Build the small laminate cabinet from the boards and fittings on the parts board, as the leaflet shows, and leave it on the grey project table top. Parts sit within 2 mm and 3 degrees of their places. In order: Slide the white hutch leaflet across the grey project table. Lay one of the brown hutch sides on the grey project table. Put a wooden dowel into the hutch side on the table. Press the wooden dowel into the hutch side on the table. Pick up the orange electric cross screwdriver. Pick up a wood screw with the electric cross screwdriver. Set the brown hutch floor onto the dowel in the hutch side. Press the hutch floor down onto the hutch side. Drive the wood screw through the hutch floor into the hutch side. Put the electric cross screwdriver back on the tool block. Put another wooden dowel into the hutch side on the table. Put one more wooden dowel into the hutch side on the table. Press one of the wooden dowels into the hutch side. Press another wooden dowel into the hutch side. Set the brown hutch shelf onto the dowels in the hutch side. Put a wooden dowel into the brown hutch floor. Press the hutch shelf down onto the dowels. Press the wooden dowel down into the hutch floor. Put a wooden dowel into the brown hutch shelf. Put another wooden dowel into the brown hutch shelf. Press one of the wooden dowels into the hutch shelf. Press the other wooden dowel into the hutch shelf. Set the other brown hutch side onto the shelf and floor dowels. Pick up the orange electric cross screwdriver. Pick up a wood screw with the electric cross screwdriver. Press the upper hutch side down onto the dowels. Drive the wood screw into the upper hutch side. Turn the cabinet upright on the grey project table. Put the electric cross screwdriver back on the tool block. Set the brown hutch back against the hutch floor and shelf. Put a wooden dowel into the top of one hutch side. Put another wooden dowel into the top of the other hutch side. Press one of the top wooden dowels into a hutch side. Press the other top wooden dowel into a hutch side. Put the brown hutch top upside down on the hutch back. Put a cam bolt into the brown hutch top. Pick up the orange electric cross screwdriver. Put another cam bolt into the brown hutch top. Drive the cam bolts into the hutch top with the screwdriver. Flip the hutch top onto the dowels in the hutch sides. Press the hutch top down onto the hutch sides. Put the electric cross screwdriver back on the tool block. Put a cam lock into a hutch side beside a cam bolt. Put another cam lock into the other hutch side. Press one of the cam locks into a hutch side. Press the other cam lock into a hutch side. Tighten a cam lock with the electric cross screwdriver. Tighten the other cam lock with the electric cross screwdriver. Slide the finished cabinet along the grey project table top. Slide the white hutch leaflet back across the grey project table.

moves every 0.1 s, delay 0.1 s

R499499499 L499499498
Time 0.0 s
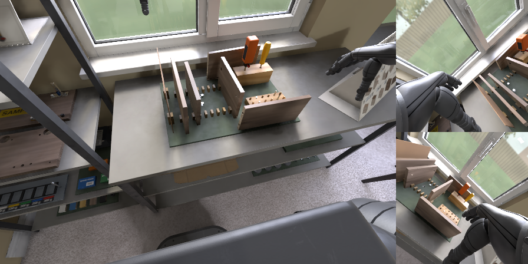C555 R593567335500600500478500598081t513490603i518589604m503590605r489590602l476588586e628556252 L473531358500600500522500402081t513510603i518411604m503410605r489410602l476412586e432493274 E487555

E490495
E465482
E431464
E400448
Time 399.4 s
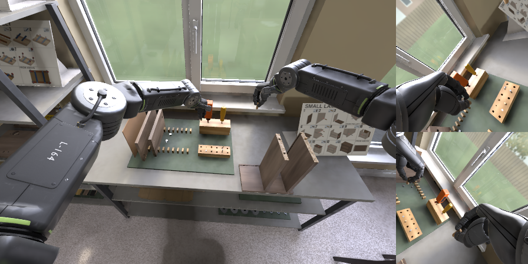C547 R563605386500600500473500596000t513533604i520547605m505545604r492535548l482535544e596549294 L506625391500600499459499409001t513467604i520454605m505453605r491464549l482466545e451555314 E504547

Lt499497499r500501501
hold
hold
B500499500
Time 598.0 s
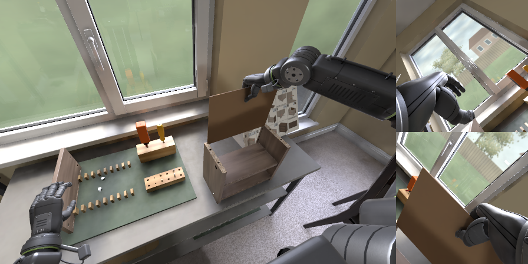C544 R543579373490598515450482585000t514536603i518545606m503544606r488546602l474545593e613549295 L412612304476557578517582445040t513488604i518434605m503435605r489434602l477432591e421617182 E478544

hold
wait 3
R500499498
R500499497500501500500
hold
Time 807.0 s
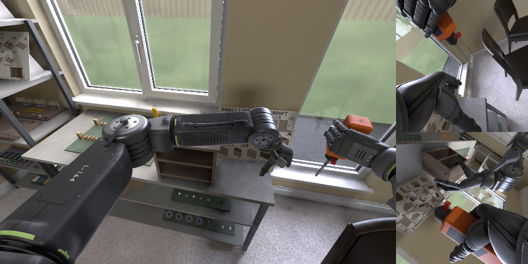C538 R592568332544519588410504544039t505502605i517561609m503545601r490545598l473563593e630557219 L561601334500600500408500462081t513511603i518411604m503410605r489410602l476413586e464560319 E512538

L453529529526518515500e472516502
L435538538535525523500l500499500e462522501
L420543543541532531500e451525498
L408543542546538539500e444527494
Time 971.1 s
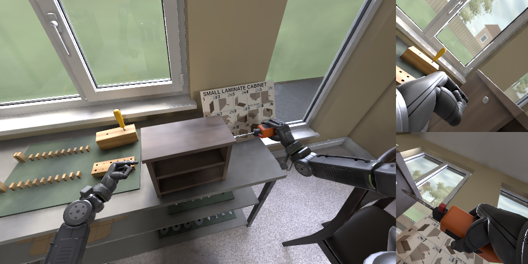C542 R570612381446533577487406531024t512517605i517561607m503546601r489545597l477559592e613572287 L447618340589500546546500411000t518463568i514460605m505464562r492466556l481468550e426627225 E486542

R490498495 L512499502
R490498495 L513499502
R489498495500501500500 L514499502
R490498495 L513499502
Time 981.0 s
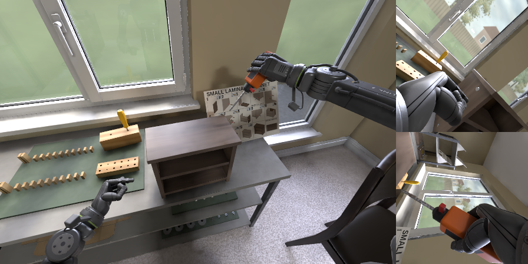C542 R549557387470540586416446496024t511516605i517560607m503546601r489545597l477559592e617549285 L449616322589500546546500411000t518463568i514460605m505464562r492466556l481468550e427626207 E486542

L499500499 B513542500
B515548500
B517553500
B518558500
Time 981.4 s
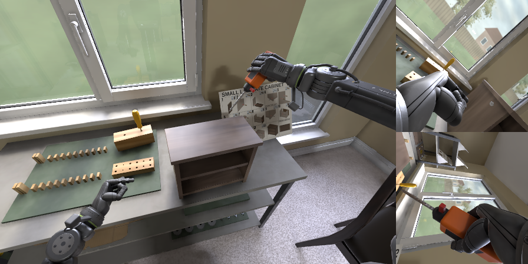C542 R550557387470540586416446496024t511516605i517560607m503546601r489545597l477559592e619549285 L449616322589500546546500411000t518463568i514460605m505464562r492466556l481468550e429626207 E486542

B519562500
B521566500
B522569500
B522570500
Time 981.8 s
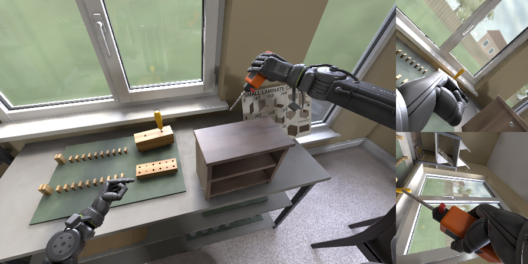C542 R550556387470540586416446496024t511516605i517560607m503546601r489545597l477559592e620549285 L449616322589500546546500411000t518463568i514460605m505464562r492466556l481468550e430626207 E486542

B522571500
B522571500
B522571500
B521570500
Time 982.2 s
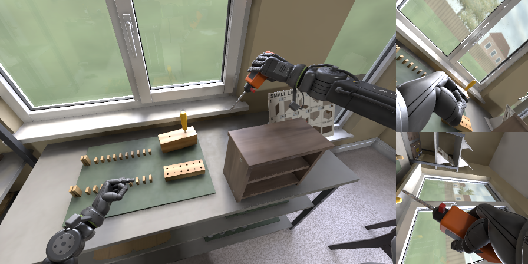C542 R550557387470540586416446496024t511516605i517560607m503546601r489545597l477559592e621549285 L449616322589500546546500411000t518463568i514460605m505464562r492466556l481468550e430626206 E486542

B521568500
B520564500
B519560500
B517556500
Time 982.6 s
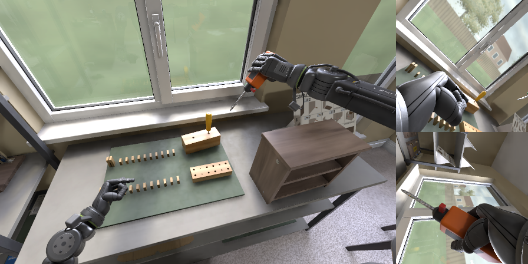C542 R550556387470540586416446496024t511516605i517560607m503546601r489545597l477559592e621549285 L450617322589500546546500411000t518463568i514460605m505464562r492466556l481468550e430626207 E486542

B516551500
B514545500
B512539500
B510532500
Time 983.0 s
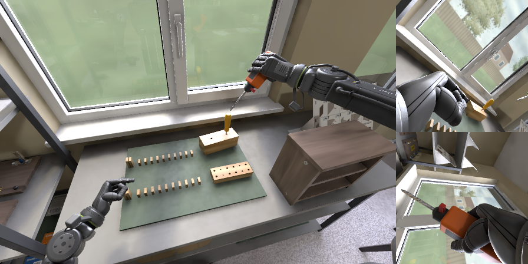C542 R550556387470540586416446496024t511516605i517560607m503546601r489545597l477559592e620549285 L450617322589500546546500411000t518463568i514460605m505464562r492466556l481468550e429626207 E486542

B508525500
B505518500
B503510500
hold
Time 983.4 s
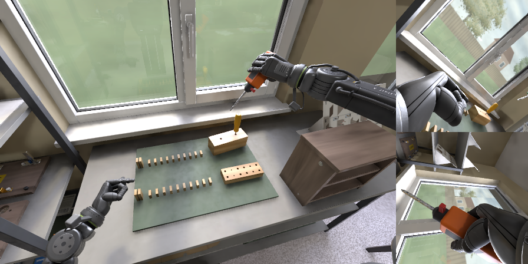C542 R550556387470540586416446496024t511516605i517560607m503546601r489545597l477559592e618549285 L450617321589500546546500411000t518463568i514460605m505464562r492466556l481468550e428626206 E486542

hold
hold
hold
hold
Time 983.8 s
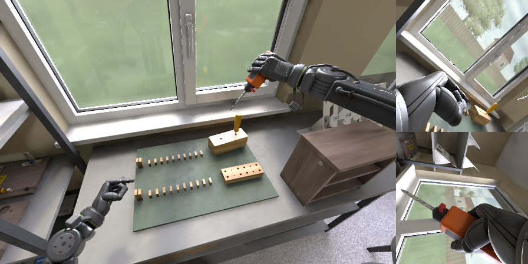C542 R550557387470540586416446496024t511516605i517560607m503546601r489545597l477559592e617549285 L449616322589500546546500411000t518463568i514460605m505464562r492466556l481468550e426626207 E486542

R489516505503499493500
R482535511505498487500
R475551517507498482500
R473556519508498480500
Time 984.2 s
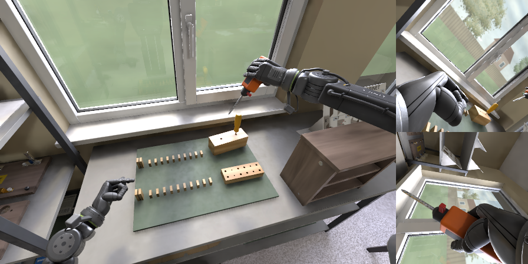C542 R547563390472540587412453493024t511516605i517560607m503546601r489545597l477559592e615550288 L449616322589500546546500411000t518463568i514460605m505464562r492466556l481468550e426626207 E486542

R472556518508498479500
R473556517508497479500
R473555517508497479500
R473555517508497480500
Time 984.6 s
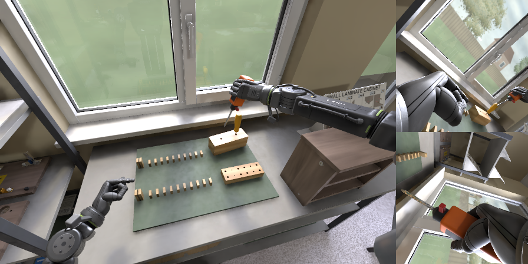C542 R539582397479537590404476487024t511516605i517560607m503546601r489545597l477559592e608555297 L449616322589500546546500411000t518463568i514460605m505464562r492466556l481468550e426626207 E486542

R475550516508498482500
R478544514507498484500
R484532510505499487500
R489522506504499491500
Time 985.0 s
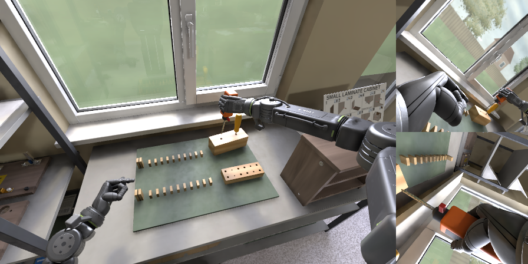C542 R531599403483533593401497483024t511516605i517560607m503546601r489545597l477559592e599562305 L450617321589500546546500411000t518463568i514460605m505464562r492466556l481468550e427626206 E486542

R494512503502500494500
R496506500
hold
hold
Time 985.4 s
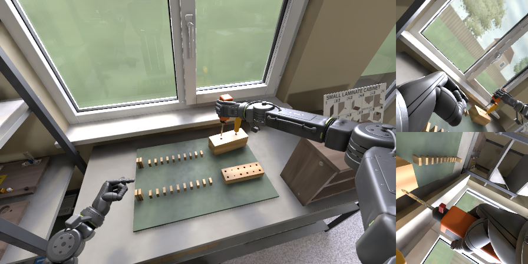C542 R529604404485532594402504483024t511516605i517560607m503546601r489545597l477559592e595565308 L450616321589500546546500411000t518463568i514460605m505464562r492466556l481468550e427626206 E486542

hold
hold
hold
hold
R500498499
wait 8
R500501499
R501504499
R501506500
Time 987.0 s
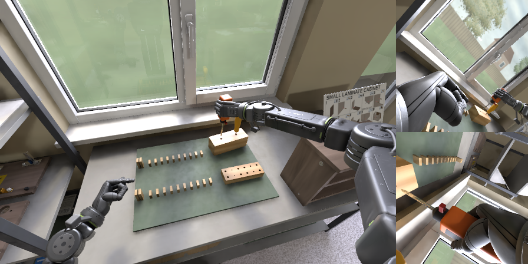C542 R529604405485532594402504483024t511516605i517560607m503546601r489545597l477559592e595565308 L450616321589500546546500411000t518463568i514460605m505464562r492466556l481468550e427626206 E486542

R501507500500500499500
R500506499
R500504499
R500503498
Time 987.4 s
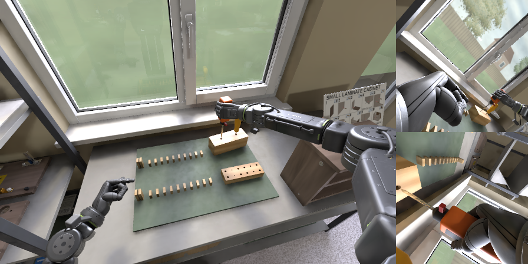C542 R529607405485532594402504483024t511516605i517560607m503546601r489545597l477559592e594567308 L450616321589500546546500411000t518463568i514460605m505464562r492466556l481468550e427626206 E486542

R500502498
R500503498
R500503499
R500503499
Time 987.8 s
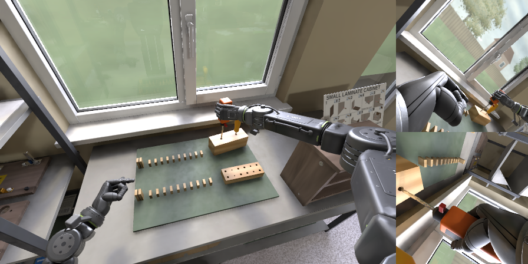C542 R529608405485532594402505483024t511516605i517560607m503546601r489545597l477559592e594568308 L450616321589500546546500411000t518463568i514460605m505464562r492466556l481468550e427626206 E486542

R499503499
R499504498
R499505498
hold
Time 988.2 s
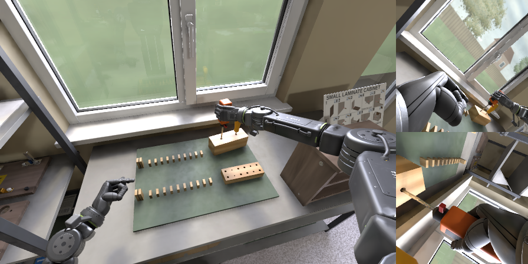C542 R529610405485532594402505483024t511516605i517560607m503546601r489545597l477559592e594569308 L450616321589500546546500411000t518463568i514460605m505464562r492466556l481468550e427626206 E486542

hold
hold
hold
R500507498
R500515498
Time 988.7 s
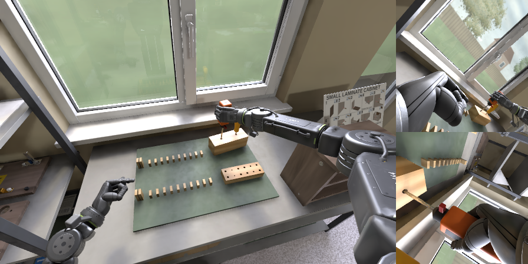C542 R529611405485532594402505483024t511516605i517560607m503546601r489545597l477559592e594570308 L450616321589500546546500411000t518463568i514460605m505464562r492466556l481468550e427626206 E486542

R500522498
R500523499
R500522499
R499520498
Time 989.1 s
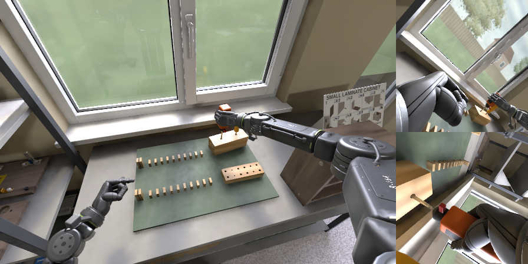C542 R529617405485532594402505483024t511516605i517560607m503546601r489545597l477559592e592575307 L450616321589500546546500411000t518463568i514460605m505464562r492466556l481468550e427626206 E486542

R499515498
R500512498
R500507498
hold
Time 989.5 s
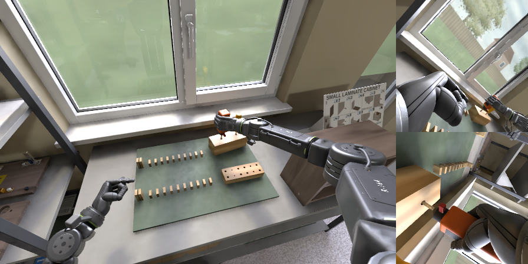C542 R529623405485532594402505483024t511516605i517560607m503546601r489545597l477559592e590579307 L450616321589500546546500411000t518463568i514460605m505464562r492466556l481468550e427626207 E486542

hold
hold
Rt499511499i500493499m501494497r501495498l501499500
Rt501500500i500499500m500499500r500499500l500500501
R499499499t500499500i500501500m500501500r500501500l500501500
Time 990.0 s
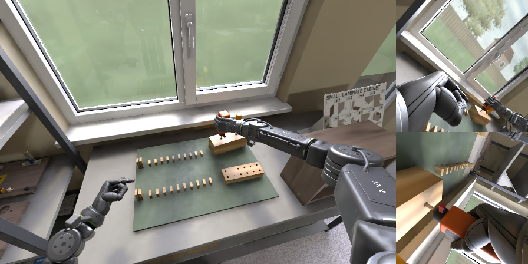C542 R529624405485532594402505483025t512516605i517561608m503546601r489546597l476560593e590580307 L450616322589500546546500411000t518463568i514460605m505464562r492466556l481468550e427626207 E486542

Rt499499500i500501500r500501500l500501500
Rt499500500i500501500m500501500r500501500l500502499
Rt499499499i500502499m500502499r500502500l500503500
Rt499496499i500507498m500511502r500509502l499509500
